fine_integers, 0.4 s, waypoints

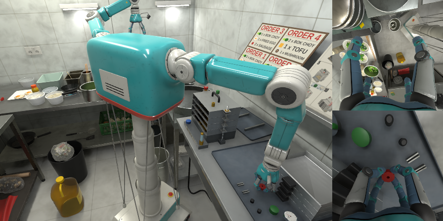R 112 -621 40, 0 0 -100, 50 86 0, 21, tips 0 -15 123, 17 0 123, 0 19 123, -18 0 123. L 396 416 536, 0 0 -100, 0 -100 0, 126, tips 0 73 123, 73 0 123, 0 -73 123, -73 0 123. Base. Camera -541 -649 746, 65 56 -52, 65 -76 -2
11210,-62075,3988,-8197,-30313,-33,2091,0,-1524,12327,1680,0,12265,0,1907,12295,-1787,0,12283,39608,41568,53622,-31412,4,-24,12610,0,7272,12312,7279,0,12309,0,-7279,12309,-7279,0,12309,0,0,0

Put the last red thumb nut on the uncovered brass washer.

11385,-62034,4303,-8345,-30272,-3,665,0,-394,11784,353,0,11625,0,351,11567,-332,0,11564,39647,41563,53634,-31418,-13,8,12610,0,7273,12311,7281,0,12308,0,-7279,12309,-7279,0,12308,11,-17,13
